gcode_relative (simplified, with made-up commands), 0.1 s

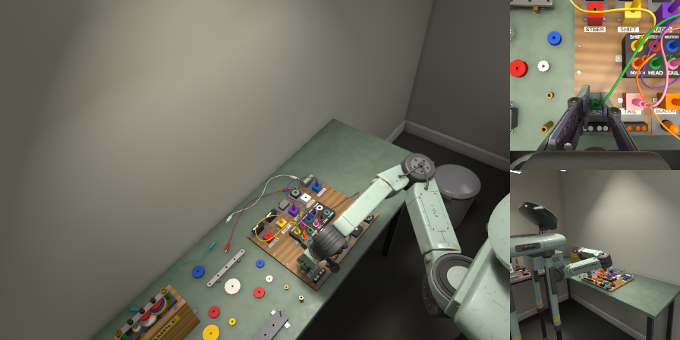R 620 100 65, 37 -1 -93, -1 -100 1, 17. Base. Camera 267 515 1129, 53 -42 -73, -72 -68 -14

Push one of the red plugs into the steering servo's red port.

G91 G1 X0.1 Y0.8 Z11.3
